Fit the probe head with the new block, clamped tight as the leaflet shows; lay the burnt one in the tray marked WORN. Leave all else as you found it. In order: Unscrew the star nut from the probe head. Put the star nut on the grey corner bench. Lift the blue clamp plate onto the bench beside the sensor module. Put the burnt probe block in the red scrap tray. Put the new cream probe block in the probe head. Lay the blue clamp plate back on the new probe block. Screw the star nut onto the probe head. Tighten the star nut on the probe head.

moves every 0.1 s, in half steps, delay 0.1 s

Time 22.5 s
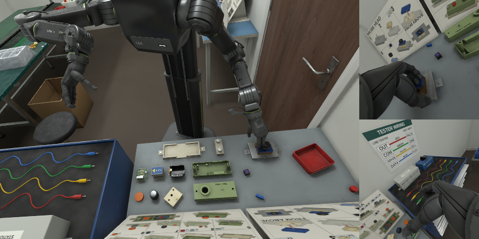C549 R409591361550558435414525456081t513490603i518589604m503590605r489590602l476588586e347560440 L561673357501600499463501593044t513492605i520432605m507438605r492466556l482467550e553625454

L566500511
L553496533m498499500
L532496551m499505500
L511496559i499504500m499507500
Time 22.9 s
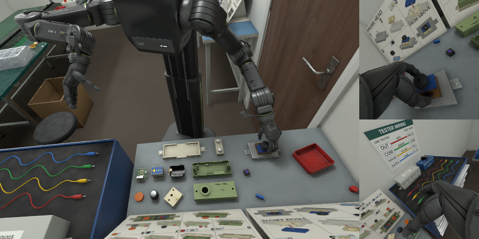C549 R411591360549558435414524456081t513490603i518589604m503590605r489590602l476588586e347560440 L571674355500600500463500593055t513492605i520426605m506422606r492466556l482467550e559622452

L480498558i500507501
L455498550i501510501
L431498528i501510501e465508530
L420500500i503507500e476514504
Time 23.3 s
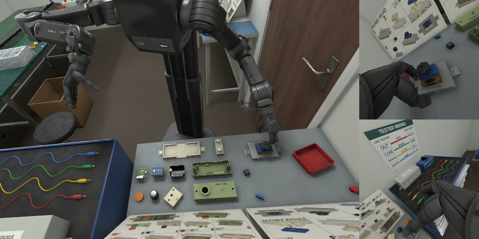C549 R411591360550558435414524456081t513490603i518589604m503590605r489590602l476588586e347560440 L572673364501600500462500592051t513492605i516427605m505429606r492466556l482467550e557620460

L432500465i503502500e492522471
L455500439i502498500
L493502427i501496500m502491501
L528502433m501486501
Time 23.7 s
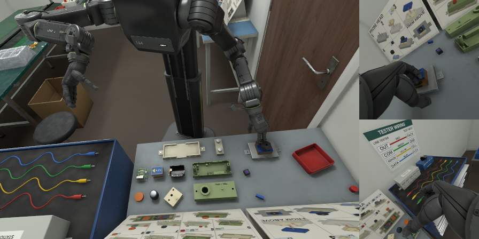C549 R410591361550558435414524456081t513490603i518589604m503590605r489590602l476588586e347560440 L561673363501600499462501592042t513492605i520434606m505440604r492466556l482467550e553623459

L555502454m500486501
L563500478m499492500
L551494490
L531490489m499501500
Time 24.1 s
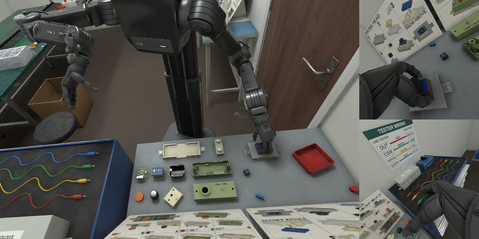C549 R411591359550558436414525456081t513490603i518589604m503590605r489590602l476588586e347560440 L566674353500600500463500593052t513492605i520430606m507424606r492466556l482467550e558623451

L515490488i499499500m499504500
Lm499505500
hold
hold
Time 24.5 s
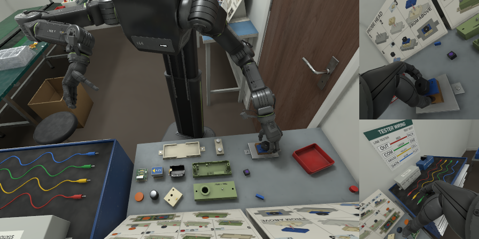C549 R411591360550558435414524456081t513490603i518589604m503590605r489590602l476588586e347560440 L570672352500600500463500593051t513492605i520429606m505427606r492466556l482467550e560622449

hold
hold
L499500502t500497500i500502500m500504500
Lt500491500i500508500m500509500
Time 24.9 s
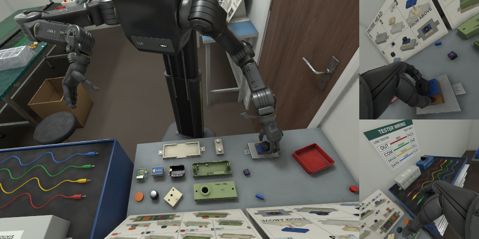C549 R411591360550558435414524456081t513490603i518589604m503590605r489590602l476588586e347560440 L571672352500600500462500593050t513492605i519429606m505429606r492466556l482467550e560622449

Lt500488500i500511500m500512500
Lt500489500i500512500m500513500
Lt500490500i500511500m500506500
Lt500496499i500502499m500502499
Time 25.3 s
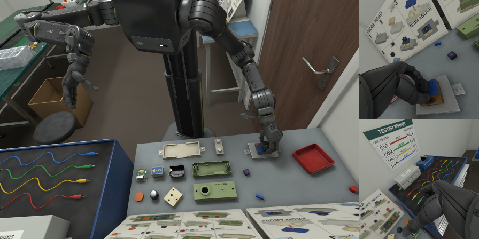C549 R411591360550558435414524456081t513490603i518589604m503590605r489590602l476588586e347560440 L570673352500600500462500593033t513484605i520438606m505438606r492466556l482467550e560623449

Lt500488497i499504498m500505497r500500498l500500499
Lt501480494i499508497m500510496l501500498
L501496503t502479494i499510498r500500497
L501484503t502478494i499511498m499512496l501500498
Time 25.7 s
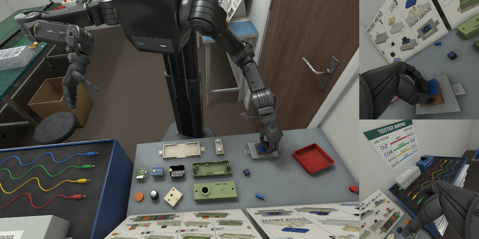C549 R411591360550558435414524456081t513490603i518589604m503590605r489590602l476588586e347560440 L570673352500600500462500593032t513483605i520439605m505439605r492466554l482467549e560623449

L499468502r500500498l500500498
L500442500500502500500t501479494i499512497r500500498
L507426493500506500500m500512496r500500498l500500498
L526432467500518500500
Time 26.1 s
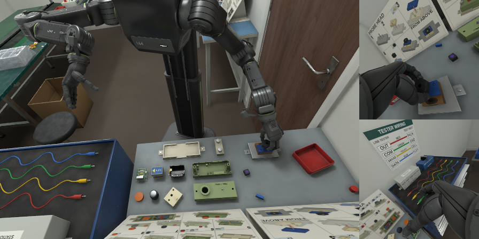C549 R411591360550558435414524456081t513490603i518589604m503590605r489590602l476588586e347560440 L570669352500600500463500593031t513483604i520439605m505439605r492466552l482467546e561622449

L544454440500530500500r500500498l500499498
L558492418500540500500
L565524411500544500500
L561560418497540501500i498510498r500499498l500499499
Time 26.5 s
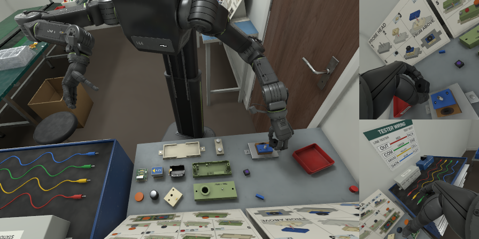C549 R411591360550558435414524456081t513490603i518589604m503590605r489590602l476588586e347560440 L575661345500600500475500597031t513483604i521440605m505439605r492466550l482466544e570616442

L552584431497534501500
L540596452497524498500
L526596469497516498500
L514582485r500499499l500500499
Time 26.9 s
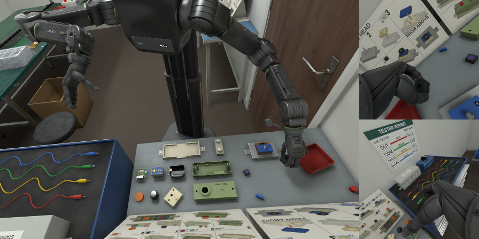C549 R411591360549558435414524456081t513490603i518589604m503590605r489590602l476588586e347560440 L584672333499600500495500600031t513483604i520439605m505439605r492465548l482465543e576612428

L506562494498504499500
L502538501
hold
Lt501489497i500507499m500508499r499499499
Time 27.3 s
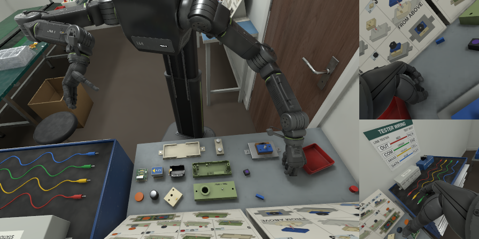C549 R411591360549558435414524456081t513490603i518589604m503590605r489590602l476588586e347560440 L586683330500600500499500600011t514470602i519447604m505446603r492465547l482465543e573615422

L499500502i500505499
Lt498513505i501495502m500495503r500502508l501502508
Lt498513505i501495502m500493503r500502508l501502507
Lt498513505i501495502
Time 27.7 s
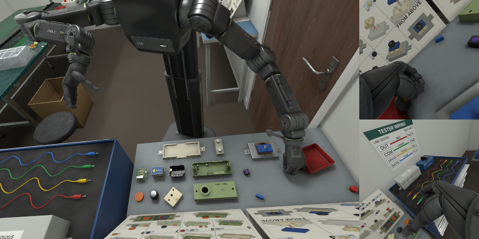C549 R411591360550558435414524456081t513490603i518589604m503590605r489590602l476588586e347560440 L586684330500600500498500600003t514466601i519450604m505451603r492466550l482467546e573615422

L499492502t499510502i500494501m500494501r500500503
L499478502t500512501i500490500m500490500l500500501
L505460503500496500500t500515500i500485500m500485500
L517440506500488500500t500516500i500484500m500484500
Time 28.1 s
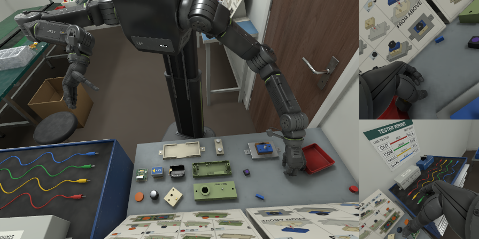C549 R411591360550558435414524456081t513490603i518589604m503590605r489590602l476588586e347560440 L586684330500600500499500600023t512478605i520443605m505443605r492466555l482467550e573615422

L533432507500476500500
L549440509500464500500
L559456508500456500500
L562476510500454500500
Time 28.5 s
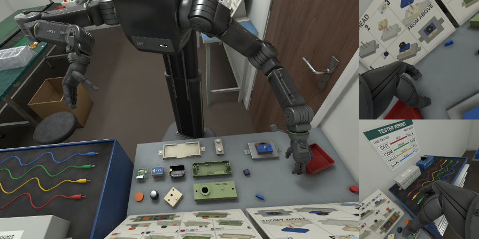C549 R411591360550558435414524456081t513490603i518589604m503590605r489590602l476588586e347560440 L590675331500600500489500599053t512493605i520427606m505427605r492466555l482467550e575612425

L557492507500458500500
L545506507500466500500
L530512505500476500500
L516510505
